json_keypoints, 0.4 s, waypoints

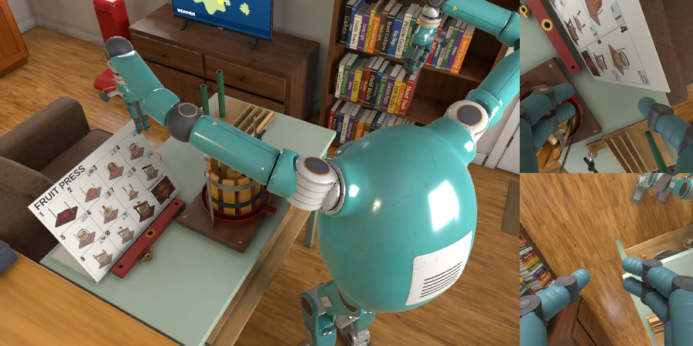R 355 -359 367, 0 1 -100, -26 96 1, 32, tips 0 -25 146, 12 24 146, -12 25 147. L 549 523 311, -1 -1 -100, 99 10 -1, 64, tips 0 41 145, 12 -40 147, -12 -40 147. Base. Camera -532 642 1129, 63 -31 -71, -44 -90 0
{"right": {"points": [354.8, -360.3, 487.3, 361.8, -384.4, 367.1, 348.0, -333.9, 367.5], "thumb": [0.0, -25.4, 145.6], "index": [11.5, 23.7, 146.3], "middle": [-11.5, 24.5, 146.9]}, "left": {"points": [549.8, 523.8, 430.6, 590.7, 527.2, 310.3, 507.0, 518.7, 311.0], "thumb": [0.0, 41.2, 145.4], "index": [11.5, -40.1, 147.0], "middle": [-11.5, -39.9, 146.8]}, "base": [0.0, 0.0, 0.000]}

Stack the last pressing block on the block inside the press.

{"right": {"points": [359.1, -361.8, 485.6, 365.6, -385.8, 365.3, 351.8, -335.2, 365.9], "thumb": [0.0, -25.9, 145.6], "index": [11.5, 24.0, 146.4], "middle": [-11.5, 24.5, 147.0]}, "left": {"points": [554.0, 522.1, 429.1, 594.7, 525.7, 308.6, 510.4, 517.2, 309.6], "thumb": [0.0, 41.5, 146.1], "index": [11.5, -40.5, 147.0], "middle": [-11.5, -40.2, 146.8]}, "base": [75.9, -22.6, -0.002]}
